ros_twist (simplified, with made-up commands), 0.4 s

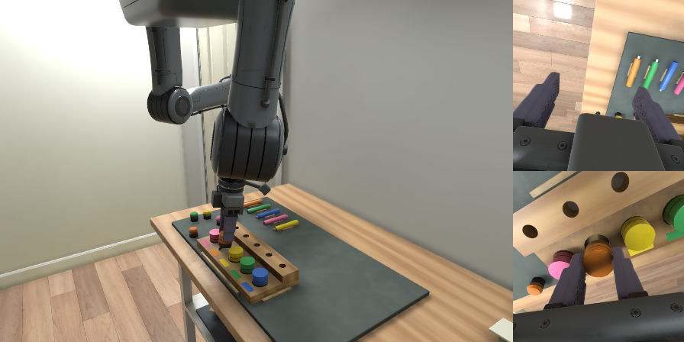R 92 58 81, -13 3 -99, -26 -97 0, 35. L 358 403 220, 0 0 -100, 0 -100 0, 94. Base. Camera -260 -663 527, 50 80 -32, 85 -53 -1

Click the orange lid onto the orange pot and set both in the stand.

right_twist: {linear: {x: 0.002, y: 0.003, z: -0.042}, angular: {x: -0.04, y: -0.12, z: 0.00}}
right_gripper: {position: 0.000}
left_twist: {linear: {x: 0.000, y: 0.000, z: 0.000}, angular: {x: 0.00, y: 0.00, z: 0.00}}
left_gripper: {position: 0.094}
cmd_vel: {linear: {x: 0.000, y: 0.000}, angular: {z: 0.000}}
